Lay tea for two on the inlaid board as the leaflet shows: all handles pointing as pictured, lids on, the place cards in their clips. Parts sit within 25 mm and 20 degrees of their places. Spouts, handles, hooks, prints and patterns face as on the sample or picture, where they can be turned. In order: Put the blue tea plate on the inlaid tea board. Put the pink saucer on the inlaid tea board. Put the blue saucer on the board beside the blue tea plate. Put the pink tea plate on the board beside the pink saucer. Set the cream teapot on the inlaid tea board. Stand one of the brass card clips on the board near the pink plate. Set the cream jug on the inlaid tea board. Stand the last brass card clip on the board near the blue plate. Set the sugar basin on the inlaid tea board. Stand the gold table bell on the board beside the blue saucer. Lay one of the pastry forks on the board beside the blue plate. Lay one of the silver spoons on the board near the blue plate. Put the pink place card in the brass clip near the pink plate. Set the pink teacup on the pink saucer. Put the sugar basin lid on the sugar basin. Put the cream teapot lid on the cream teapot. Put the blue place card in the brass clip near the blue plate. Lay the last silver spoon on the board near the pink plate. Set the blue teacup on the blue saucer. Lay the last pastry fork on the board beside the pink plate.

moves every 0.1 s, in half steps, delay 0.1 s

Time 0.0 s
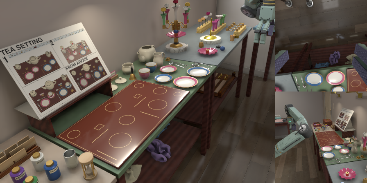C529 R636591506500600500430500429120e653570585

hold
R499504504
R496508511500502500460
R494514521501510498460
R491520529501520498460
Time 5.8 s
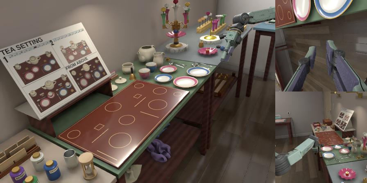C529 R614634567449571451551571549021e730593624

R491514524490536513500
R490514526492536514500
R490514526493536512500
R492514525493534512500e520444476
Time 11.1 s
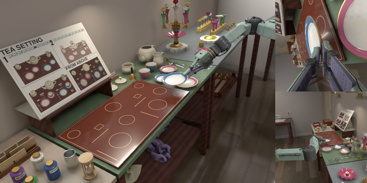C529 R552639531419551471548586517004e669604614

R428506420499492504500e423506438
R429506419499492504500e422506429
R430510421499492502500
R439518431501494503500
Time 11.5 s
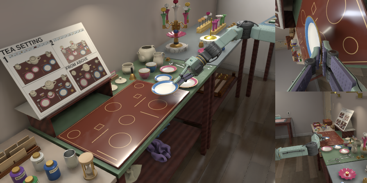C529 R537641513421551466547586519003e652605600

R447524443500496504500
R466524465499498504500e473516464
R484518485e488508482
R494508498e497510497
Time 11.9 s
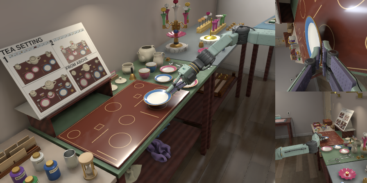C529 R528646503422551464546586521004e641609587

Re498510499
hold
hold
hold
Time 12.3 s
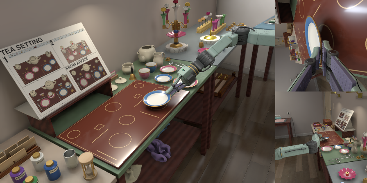C529 R527647502422551464546586521004e641610587

hold
R499496502
hold
R501496503
hold
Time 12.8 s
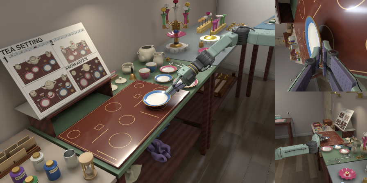C529 R527647503422550464546586521004e641609587

hold
hold
R500506500
R502514501
R502520501
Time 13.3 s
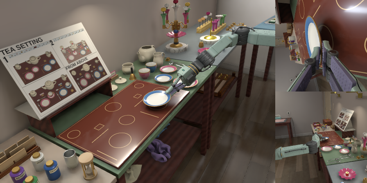C529 R527648503422550464546586521004e641610587

R502520501
R502516501
R502512501
R500506500
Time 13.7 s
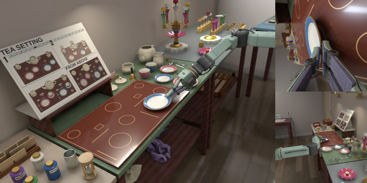C529 R528652503422550464546586521003e641613587

hold
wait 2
R500502500
hold
R500504500
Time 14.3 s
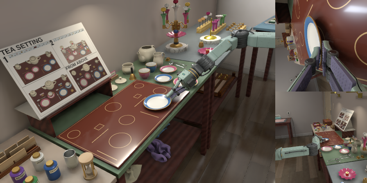C529 R527653503421550463545587521003e641615587

R502504501
hold
hold
R500500500500500500500
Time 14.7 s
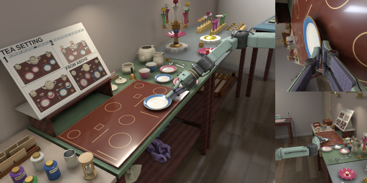C529 R528653503421549463545587521003e641616587

hold
R500502500501500498513
hold
hold
hold
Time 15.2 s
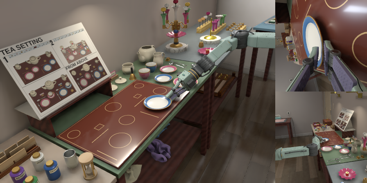C529 R527653503421550463545587521013e641615587

hold
hold
hold
hold
R507500503
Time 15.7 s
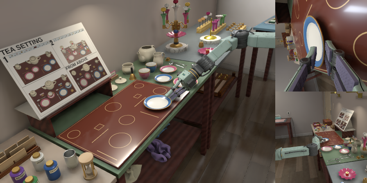C529 R528653503421550463545587521018e641615587

R516494508
R528484517e518484526
R532478528e525478535
R532480545500506500500e533486543
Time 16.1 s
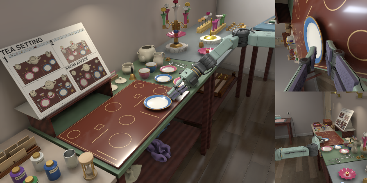C529 R532651505421550464545587521019e643614590

R529484563500514500503e536496544
R529486584500522500500e543502549
R531484598500526500500e547502550
R531484602500528500500e548500547
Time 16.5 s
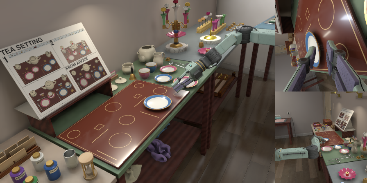C529 R538647520417550473547587515022e651613600

R530484604500530500500e549498545
R529484601501530498500e547498540
R530484606501532498500e548520536
R530484606500532500500e546536531
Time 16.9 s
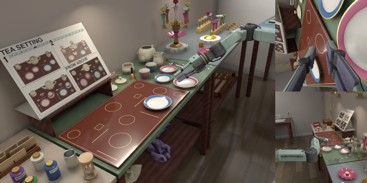C529 R545644542414550491550587505022e662613609

R531488609500532500500e547526529
R532488607500532500500e544506526
R530490606500532500500e546498526
R529494603500530500500e543494523
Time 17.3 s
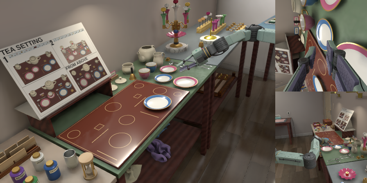C529 R552641564414550511549587493022e672617616

R529498601500530500500e541500520
R526506587500524500500e537504516
R521512573501518498500
R513520548501510498500e519522505
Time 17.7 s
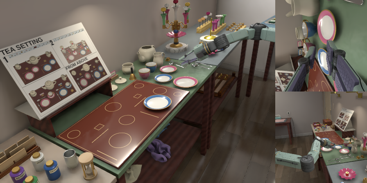C529 R558641585418550527547587484022e681617620

R506520524e514530503
R503514508e504520500
hold
hold
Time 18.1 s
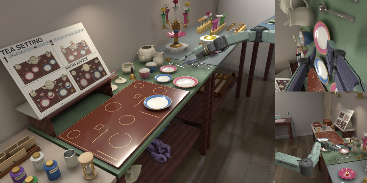C529 R560644589419550529547587483022e685622621

hold
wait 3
R498502499
hold
hold
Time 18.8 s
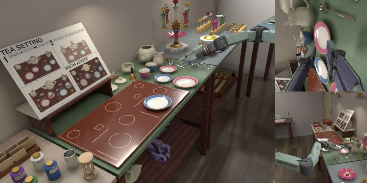C529 R559644589419550529547587483022e684622621

hold
R497506501
R495512502
R487524506
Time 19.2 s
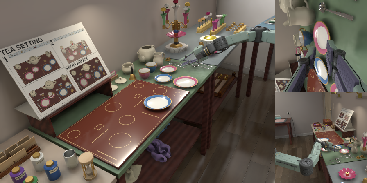C529 R559645589419550529547587483022e684622621

R480532507
R472536511
R468534511e484512492
R470526510
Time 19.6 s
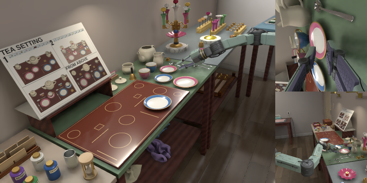C529 R554652591419550530547587483022e682626620

R475518510
R483510506
R488508504
hold
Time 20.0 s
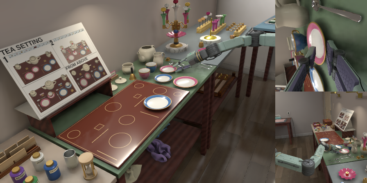C529 R549655593419550529547587483022e679627618

R497506503
R497506501500500500479
hold
hold
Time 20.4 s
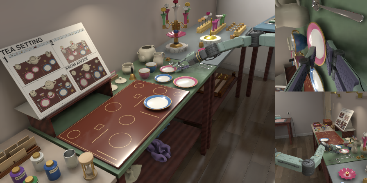C529 R549655593419550530547587483018e679628618

R499500502
hold
hold
hold
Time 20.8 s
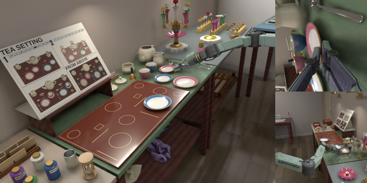C529 R549656593419550529547586483003e678628618

hold
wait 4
R501496498
hold
hold
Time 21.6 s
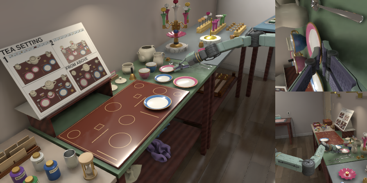C529 R549656593419550529547586483003e678628618

hold
R500488500
R503476497
R512468485500494500500
R524462471499486502500e521476512
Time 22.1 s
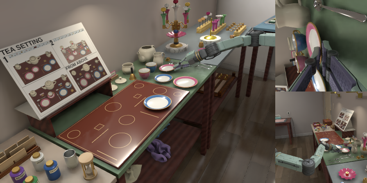C529 R549653593419550529547586483003e678626618

R536456456499474502500e536470518
R543454444500466500500e545468522
R551454436500462500500e550466521
R552454432499462502500e550462520
